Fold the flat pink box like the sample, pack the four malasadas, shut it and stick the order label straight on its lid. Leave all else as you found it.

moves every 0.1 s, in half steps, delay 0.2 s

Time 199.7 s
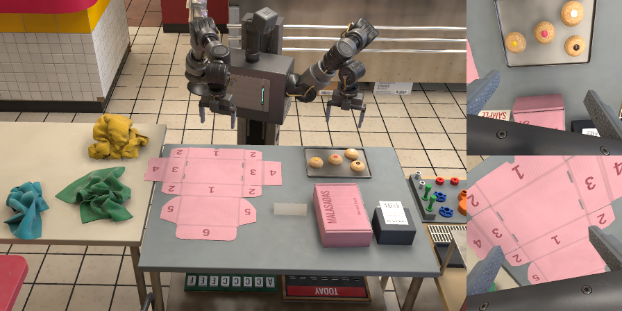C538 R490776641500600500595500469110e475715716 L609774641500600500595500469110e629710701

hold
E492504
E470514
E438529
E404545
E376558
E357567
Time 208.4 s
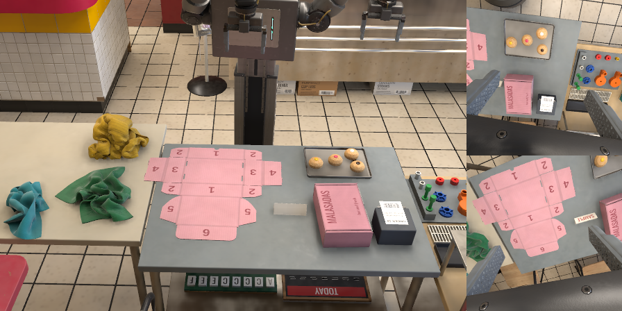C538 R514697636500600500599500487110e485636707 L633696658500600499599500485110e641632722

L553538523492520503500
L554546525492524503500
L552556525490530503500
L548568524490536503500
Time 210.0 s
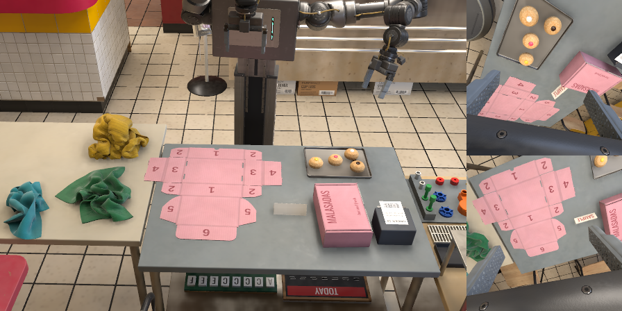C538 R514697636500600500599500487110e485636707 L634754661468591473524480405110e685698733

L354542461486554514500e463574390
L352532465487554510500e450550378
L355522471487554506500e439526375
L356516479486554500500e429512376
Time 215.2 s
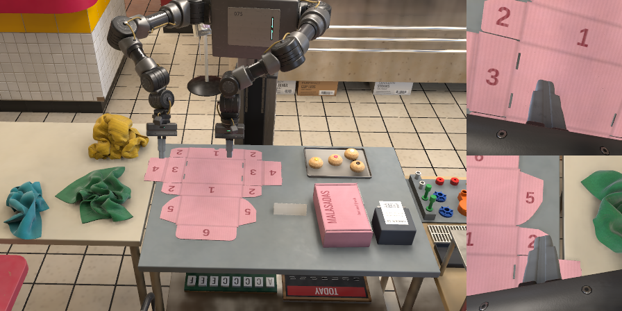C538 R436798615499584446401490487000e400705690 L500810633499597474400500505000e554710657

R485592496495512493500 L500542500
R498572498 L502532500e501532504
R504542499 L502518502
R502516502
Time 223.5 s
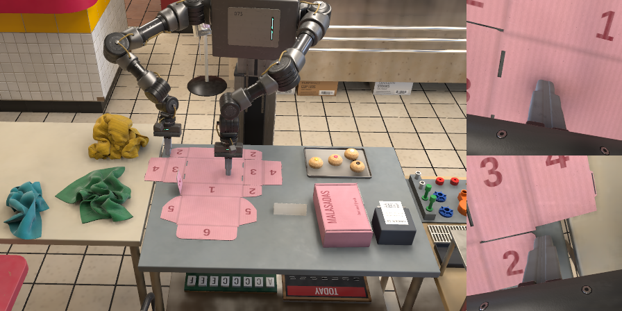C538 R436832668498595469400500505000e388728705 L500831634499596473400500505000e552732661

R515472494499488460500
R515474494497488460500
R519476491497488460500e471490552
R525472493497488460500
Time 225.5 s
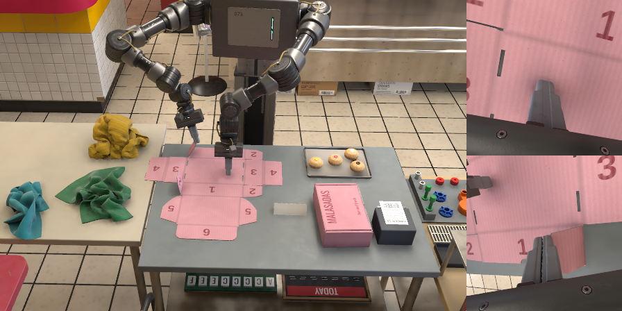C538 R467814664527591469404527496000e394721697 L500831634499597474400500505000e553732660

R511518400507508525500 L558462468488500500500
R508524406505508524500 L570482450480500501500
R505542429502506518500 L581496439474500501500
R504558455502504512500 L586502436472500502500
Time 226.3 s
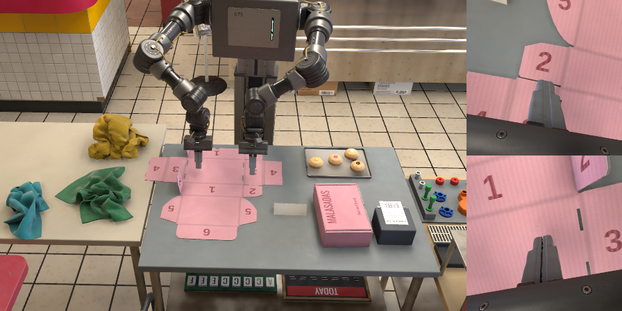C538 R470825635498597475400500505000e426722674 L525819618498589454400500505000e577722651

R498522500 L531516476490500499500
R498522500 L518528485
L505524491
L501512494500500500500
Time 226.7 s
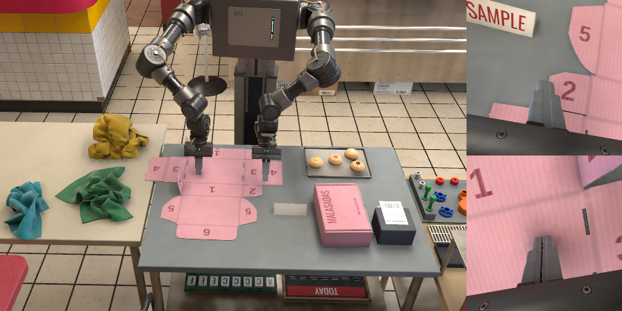C538 R470831635498596473400500505000e427727675 L536820610497582443400500505000e586722650

hold
hold
hold
L497504496
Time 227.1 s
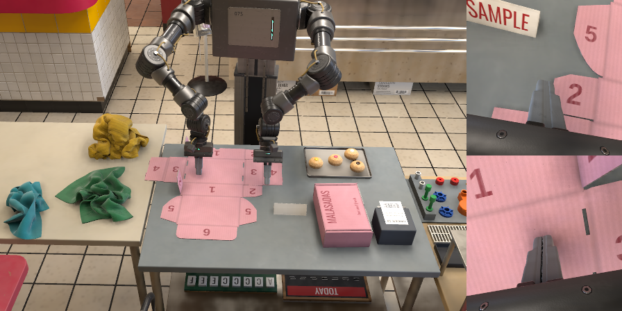C538 R470831635498596474400500505000e427727675 L537823610497582443400500505000e587724650

hold
L497506494
L497506492
hold
hold
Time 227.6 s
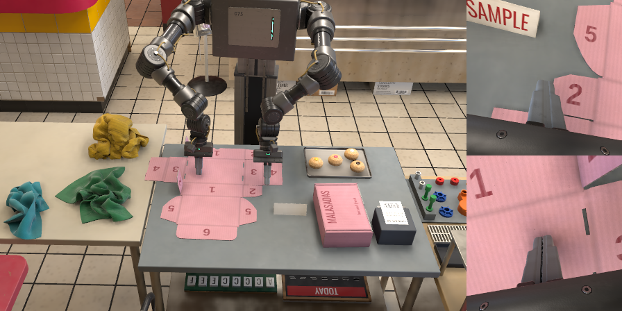C538 R470831635498596474400500505000e427727675 L537823609497582442400500505000e586725650

hold
L495530495500502500500
L495554493e503552510
L495552495502502500500e505550509
L495530495
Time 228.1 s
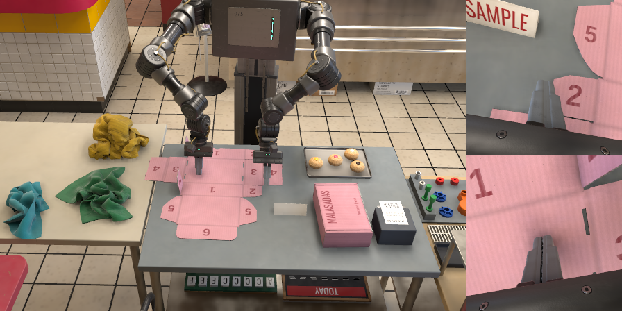C538 R470831635498596474400500505000e427727675 L537825609497582442400500505000e586726651

L488512498
L482504500
L480494501501502504500
L486484498501506506500
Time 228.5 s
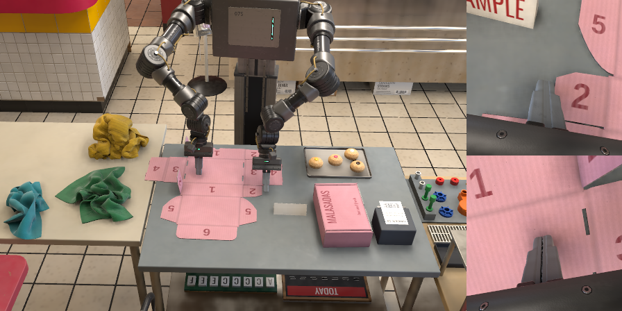C538 R470831635498596474400499505000e427727675 L536831608497582443400500506000e586733652

L487474496502512518500
L485472496504518528500
L483474496502522534500
L481476496502524534500
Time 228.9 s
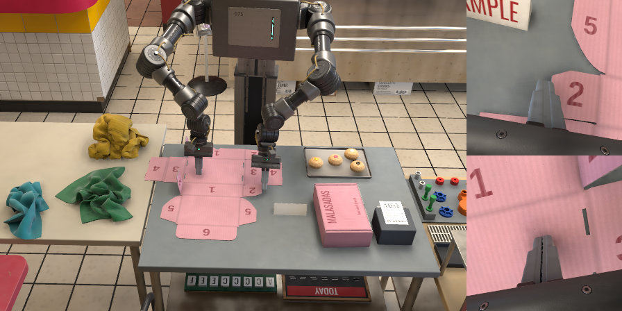C538 R470831635498596474400499505000e427727674 L534828609492582443400496509000e589731651

L477478497502524534500e576502508
L471474498502524532500e570516513
L455466498502520530500
L436462500501518524500
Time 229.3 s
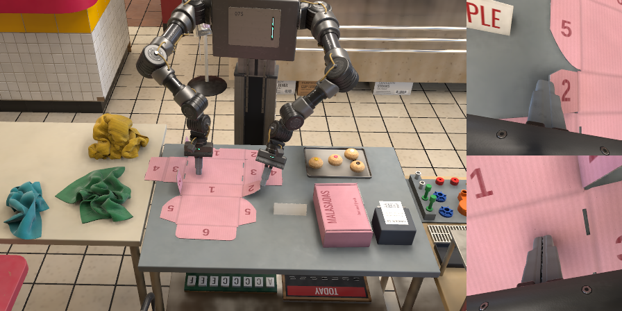C538 R470831635498596474400499505000e427727675 L532823608466578448406475523000e604728652

L411474502502512516500
L396498504
L396536504
L409568502
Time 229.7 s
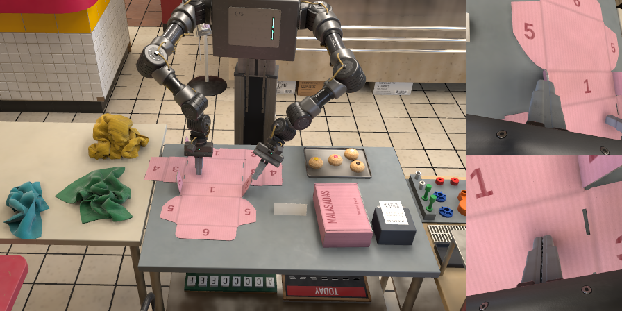C538 R470831635498596473400499505000e427727675 L522814609448571453415459534000e609729652

L431572499
L456562502500498498500
L482514500499494492500e462500501
L502460498498490484500
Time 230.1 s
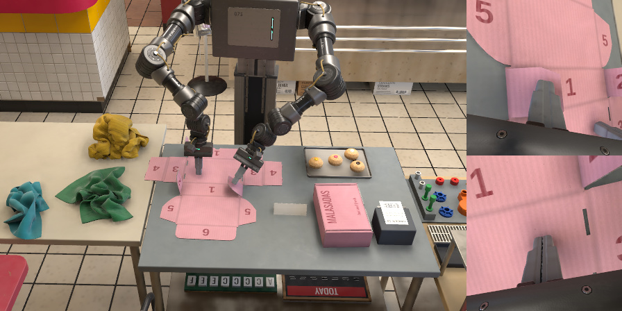C538 R470831635498596474400500505000e427727675 L503823610447571454416459534000e592738653

L523424493499486480500
L542424497499484478500
L552434499499484478500
L555448507501484478500
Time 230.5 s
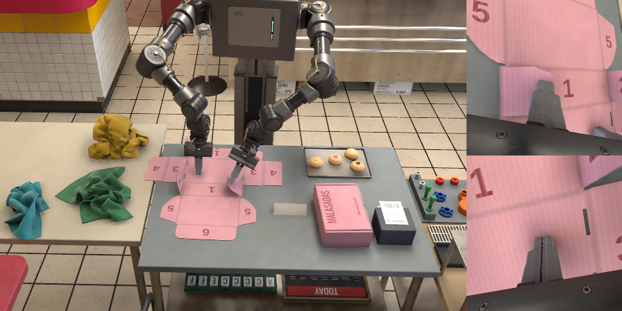C538 R470831635498596474400500505000e427727675 L503819610455575450411466529000e587733652

L555468531507488479500
L556486557515490480500e503464496
L559502581519490479500e499472496
L563508593521490479500e497478496
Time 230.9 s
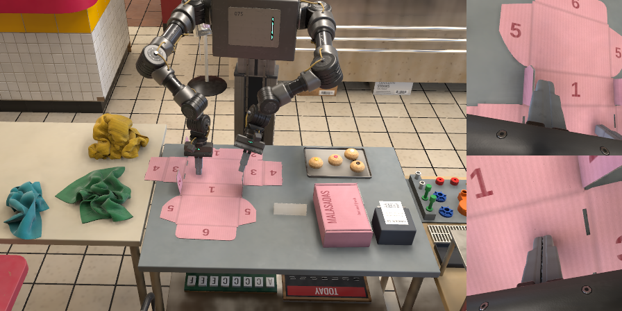C538 R470831635498596474400499505000e427727675 L513808613471580447404479520000e589723650

L562510601521490479500e490480497
L564512603523490479500e484476498
L562520601523490479500e478488501
L557532599521492479500e470490500
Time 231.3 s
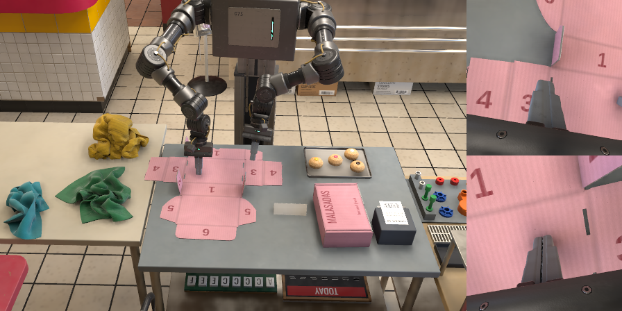C538 R470831635498596474400499505000e427727675 L523808629483588456402488513000e589718650

L551550594514494486500e466508504
L541562581e474526503
L531566567504498497500
L521556550
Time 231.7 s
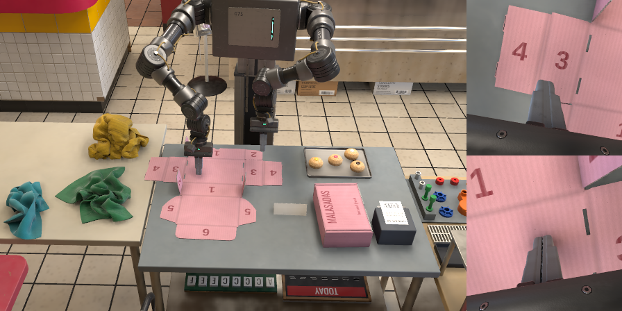C538 R470831635498596474400499505000e427727675 L535814651497595468400499507000e584716650

L512534527
hold
hold
hold
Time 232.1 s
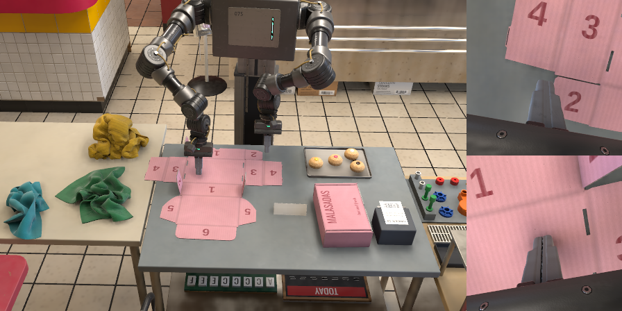C538 R470831635498596474400499505000e427727675 L540824662498595469400500506000e581725651

hold
hold
L499500494
hold
L499500496
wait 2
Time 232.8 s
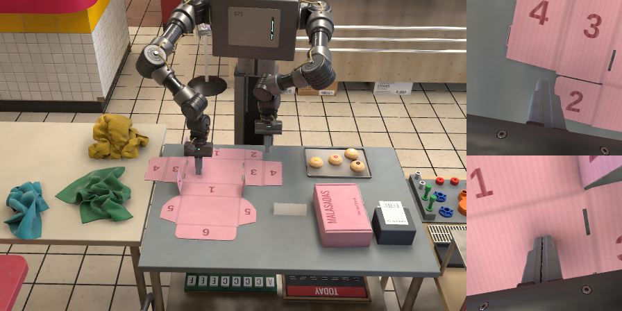C538 R470831635498596474400499505000e427727675 L540824662498595469400500506000e581725651

hold
L496530497
L494554497500502500500
L494552497
L493528495
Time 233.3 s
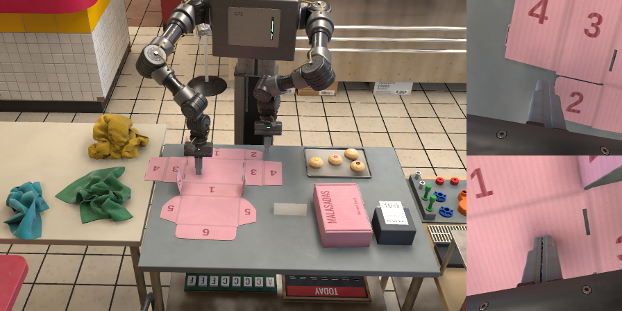C538 R470831635498596473400500505000e427727675 L540827662498595469400500506000e581726651

L488512498
L482504498
L480494499503500504500
L486484498503502508500
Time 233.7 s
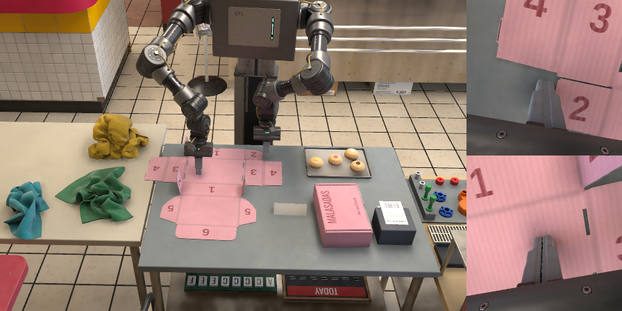C538 R470831635498596473400499505000e427727675 L539832662499595469400501506000e581731652

L488474498503506520500
L486472498502510532500
L483472496503512540500
L483476496503512540500e632510509
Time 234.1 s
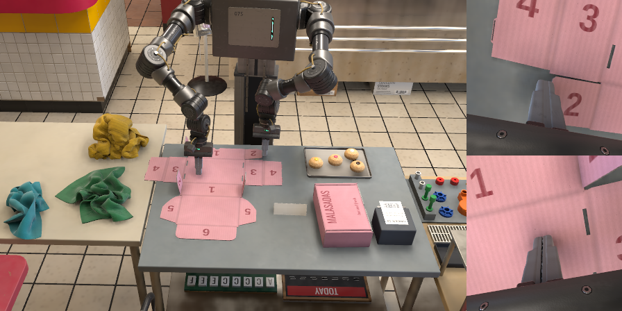C538 R470831635498596473400499505000e427727675 L537828662491595470401493509000e584730652

L479474495503512540500
L473472495501512538500
L457464496500510534500
L435460496502508530500
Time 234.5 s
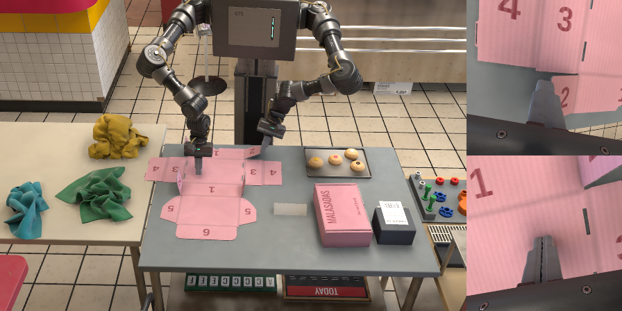C538 R470831635498596473400499505000e427727675 L534823662464590474407468517000e608731653

L411472500502506518500
L397496499e411510483
L395534502e392530488
L405558502e405548500
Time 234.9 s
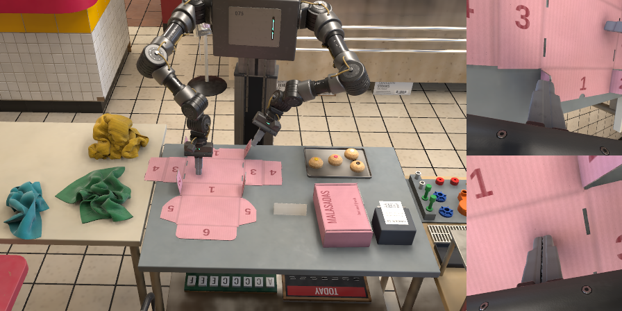C538 R470831635497596473400499505000e427727675 L522815663448582476415452521000e615733655

L432566503e433554511
L458560502e453544512
L482510500499498492500
R500518502502502498500 L500458498500492484500
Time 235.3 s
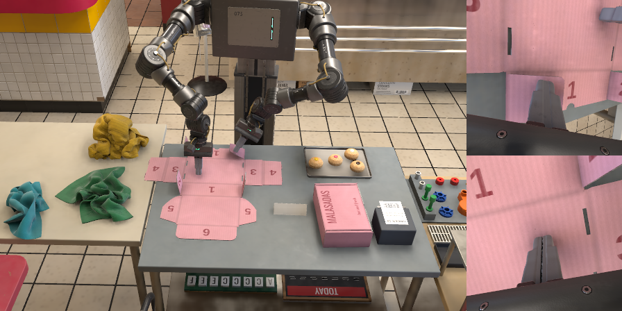C538 R470831635498596473400499505000e427727675 L506826664449583477414453521000e597741654

R503496504505512493500 L511432494503482479500
R507472505511524489540 L521440493508474481500
R513460504512532486540 L529450494510468483500
R517462506512534486540 L534454498510464485500
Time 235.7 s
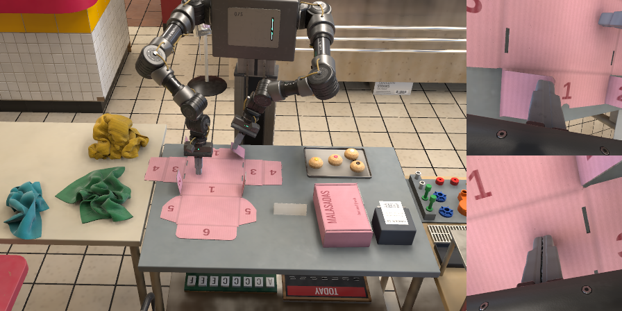C538 R470831635499597476400502510000e427727675 L506819664459588474409461514000e588736653

R521478509512534486540 L534460500510462487500
R519488506512536486540 L530464498510462487540e461446497
R521496505512536486540 L526472497511460489540e460442499
R523500505512536486539e508506497 L522480499513460488540e460444503
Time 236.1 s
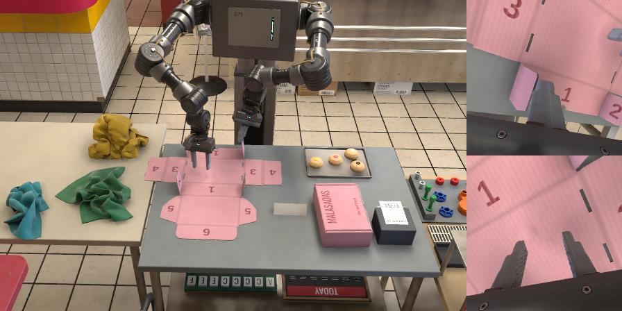C538 R473824636504599484406509533054e426724675 L512811663473593473405470489000e579726651

R525500507512534486500 L516488502511462492540e468462504
R527498505512534486500 L510492503512462496540e478466501
R527498505512534486500 L509498505512460500540e482470502
R527498505512534486500 L508500503512460500540
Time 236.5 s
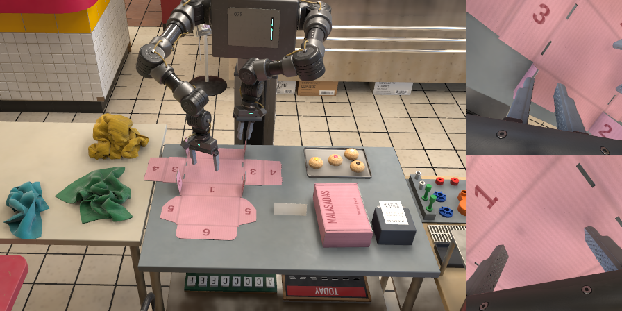C538 R478824637510599490418513556100e427726674 L515807663486596475410477462034e572716651

R525500505512536484500 L506500503512462500500
R525500503512536484500 L504500503510462499500
R527498503512534486500 L504500503510462499500e488490502
R529498504512534486500 L505502505510460501500e486480504
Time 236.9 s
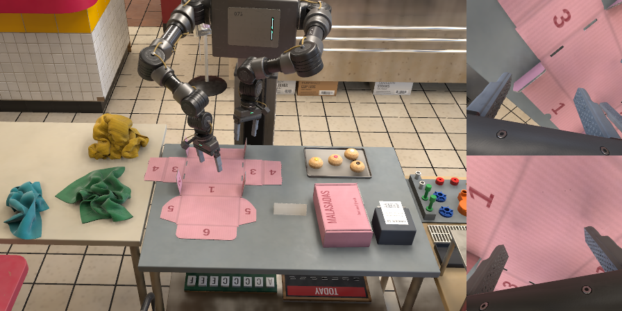C538 R482824638517598495433515573100e427729675 L517807664491597479422480441082e570712652

R527500505512534486500 L504500503512460500500
R527500503512536484500 L504502503512460500500
R528502500512536484500 L504500503512462500500
R530506500514534486500 L504504503510462501500
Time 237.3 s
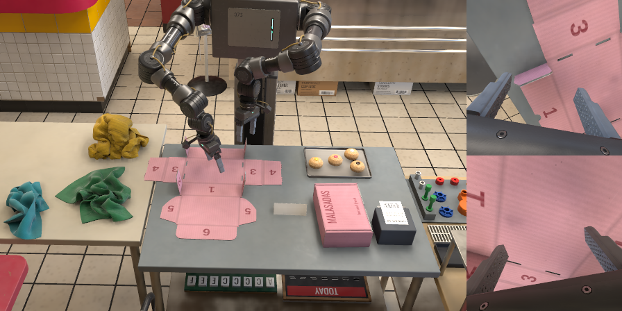C538 R488823639526596499456513589100e427733676 L517807665497599486444486419081e568710652

R534508502514534486500 L503502504510462501500
R536510499512534486500 L503504506512460500500
R536514499512536484500 L503502506512460500500
R534514498510534487500 L501504504510462499500e504508499
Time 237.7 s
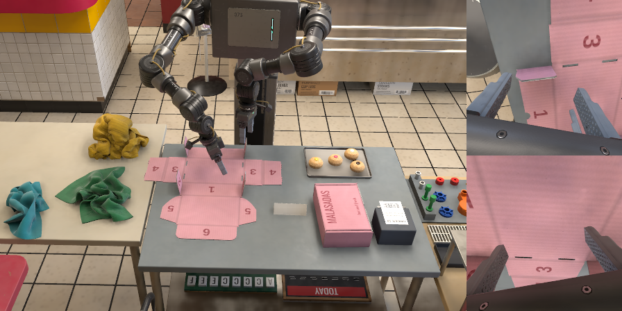C538 R494824639536593500480508598100e427738677 L518807665499600492467493406081e570712652

R530520498511530489500 L503508504508470499500
R524524499507522491500 L503514504506478499500
R514528500503512494500
R504530499
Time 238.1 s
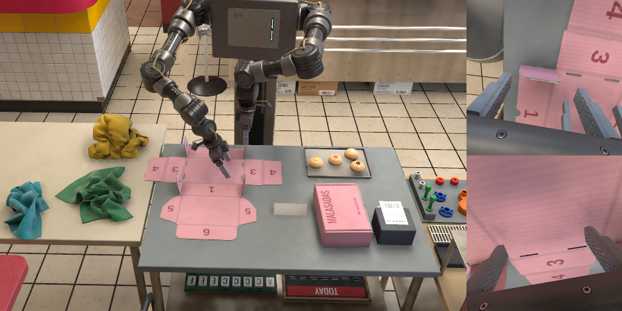C538 R501828638543590498502501600100e428744679 L519809666500600499490499400081e571714652

R500528500500500500500 L500500500500500500500
R498532502
R498534502
hold
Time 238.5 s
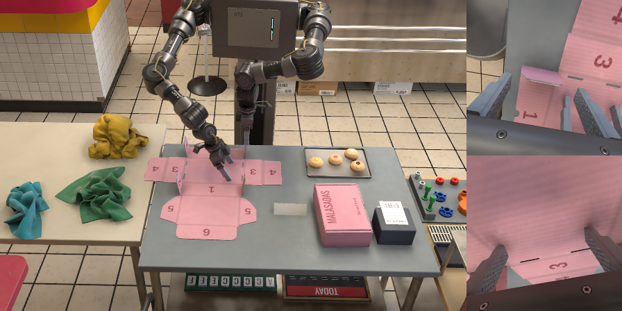C538 R502831638546589497506500600100e429748680 L519809667501600500494500400081e571715652

hold
hold
hold
L496512497502498502500
L490524497502496502500
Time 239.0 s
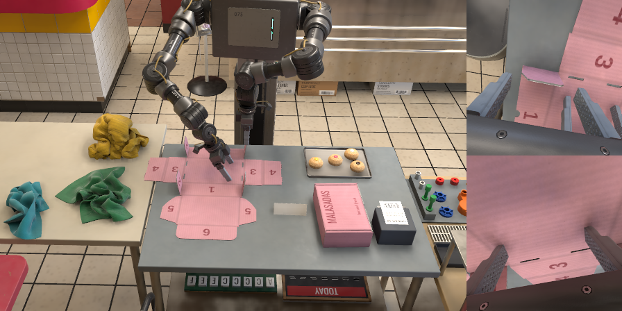C538 R502831638546589497506500600100e429748680 L519810667501600500494500400081e571716652

L492546497
L494560497
L497560492
L498546488
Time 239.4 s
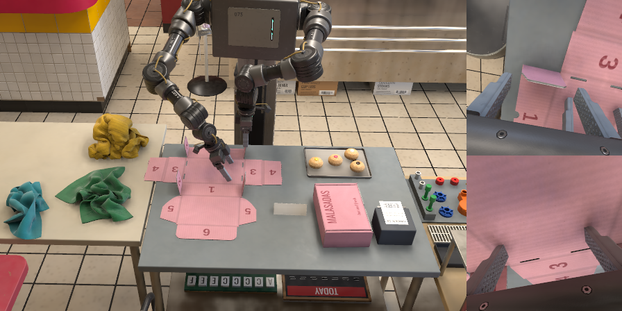C538 R502831638546589497506500600100e429748680 L518814667500600500495500400081e570719652

L499528480
L499512474
L498494472
L498482472e502478498
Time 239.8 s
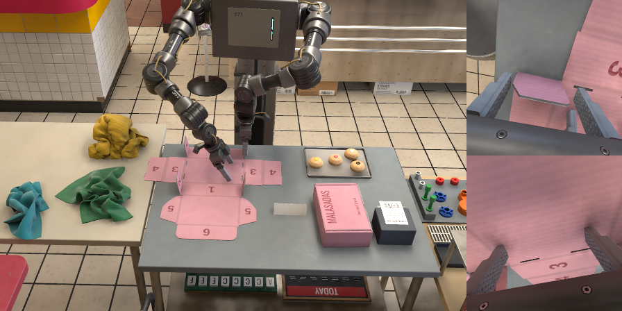C538 R502831638546589497506500600100e429748680 L517823666500600501495501400081e570726653

L500476470e501468496
L499476464e501470496
L500476456
L499474444
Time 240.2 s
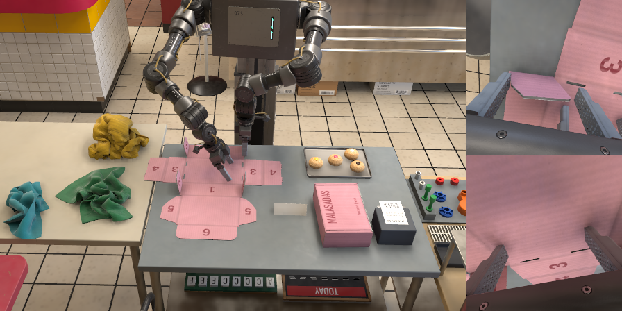C538 R502831638546589497506500600100e430747680 L517820663500600502495502400083e570723653

L497480434
L496490426
L496500422
L496510420
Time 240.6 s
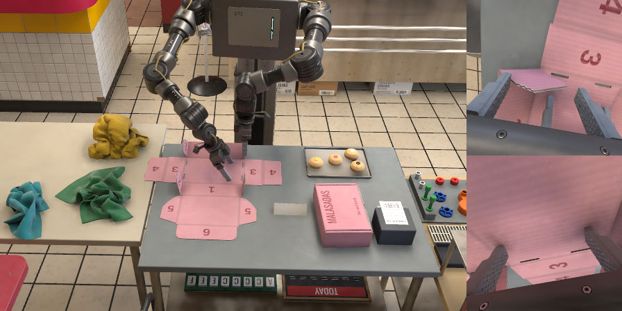C538 R502831638546589497506500600100e430748680 L516814656500600502495502400083e571718652

L495520430
R498528502 L496524440
R494496503 L497520462496500501500
R492456503e479468497 L499514480
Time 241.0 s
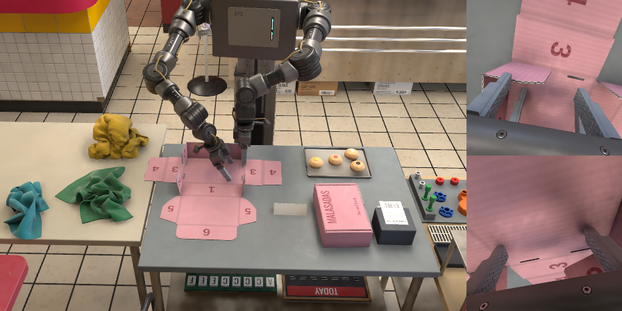C538 R502831638546589497506500600100e430748680 L516814642500600502495502400082e569718652

R490416501e469444492
R490396499500498500500
R491410505
R495430509500498500510
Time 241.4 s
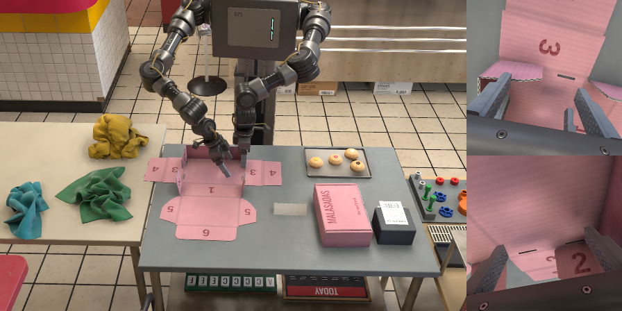C538 R501823638545589497506500600100e426743679 L515815638500600503495503400082e567718653

R497460527501498506500
R498478543502498512500
R501500550502500516500
R502520542500500514500
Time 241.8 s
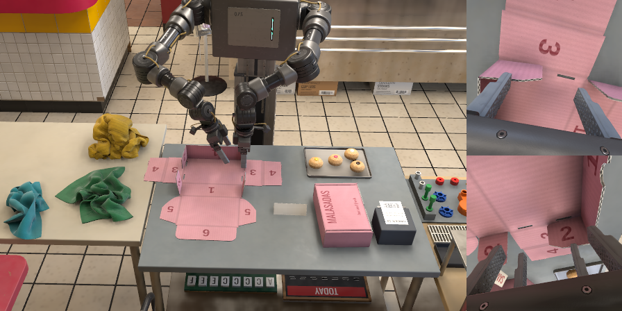C538 R500808641544590498505500600110e421734679 L515815638500600502495502400082e567718653

R501548524501500508500
R499570504
R499588490
R500592486
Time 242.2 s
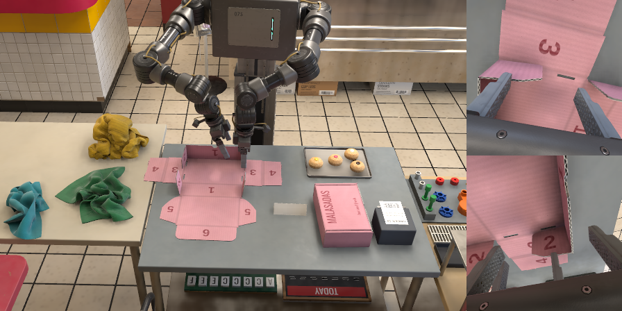C538 R500811649536593498505500600110e422735679 L515815638499600502495502400082e567718653

R500576488
R499556492
R499540492
R499534492 L499504496
